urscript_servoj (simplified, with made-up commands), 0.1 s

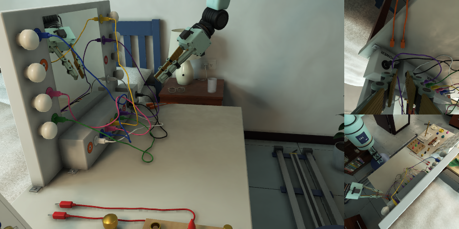R joints 35 63 106 -82 -48 14, 836 -262 142, 61 47 -64, -61 79 0, 21. Torso joints 327. Camera 585 869 479, 17 -90 -41, -98 -17 -2
servoj([0.6114, 1.0973, 1.8524, -1.4307, -0.8378, 0.2525])
rq_move(224)
set_torso([0.327])

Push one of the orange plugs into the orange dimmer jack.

servoj([0.6217, 1.1339, 1.8131, -1.4641, -0.8379, 0.2448])
